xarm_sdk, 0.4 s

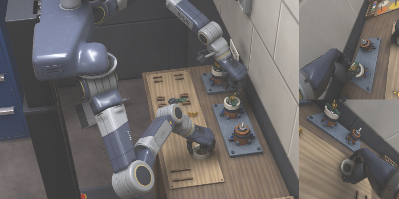R 412 -155 18, 0 5 -100, 100 0 0, 37, tips 15 11 124, 14 81 126, 6 45 65, -10 42 57, -21 41 52. L 566 19 120, 1 1 -100, -70 71 0, 11, tips 15 -29 124, 15 -65 125, 6 -44 74, -9 -40 66, -22 -39 59. Base. Camera 112 -1357 1299, 8 76 -64, 99 -14 -5
right.set_servo_cartesian([411.6, -154.7, 18.3, 179.9, -3.0, 89.8])
right.set_gripper_position(324)
right.move_thumb(15.2, 11.4, 124.3)
right.move_index(14.4, 81.3, 125.5)
right.move_middle(6.4, 44.6, 64.8)
right.move_ring(-10.3, 42.3, 57.3)
right.move_little(-21.5, 40.8, 51.9)
left.set_servo_cartesian([566.4, 18.6, 120.2, -179.9, 0.7, -135.3])
left.set_gripper_position(95)
left.move_thumb(14.9, -28.7, 124.0)
left.move_index(15.3, -65.1, 125.2)
left.move_middle(6.5, -43.6, 74.1)
left.move_ring(-9.5, -40.1, 66.4)
left.move_little(-21.5, -39.1, 59.5)
base.move(0.0, 0.0, 0.0)

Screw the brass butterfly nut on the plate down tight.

right.set_servo_cartesian([411.5, -154.6, 18.2, 179.9, -3.0, 89.8])
right.set_gripper_position(191)
right.move_thumb(15.0, 19.1, 123.4)
right.move_index(15.0, 73.8, 125.1)
right.move_ring(-10.4, 42.6, 57.0)
right.move_little(-20.9, 40.4, 52.2)
left.set_servo_cartesian([566.7, 18.0, 119.9, -179.7, 0.0, -108.5])
left.set_gripper_position(96)
left.move_thumb(15.0, -28.5, 124.0)
left.move_index(15.2, -64.5, 125.1)
left.move_middle(6.4, -43.7, 73.9)
left.move_ring(-9.5, -40.1, 66.6)
left.move_little(-21.2, -39.0, 59.0)
base.move(-0.2, 0.0, 0.0)
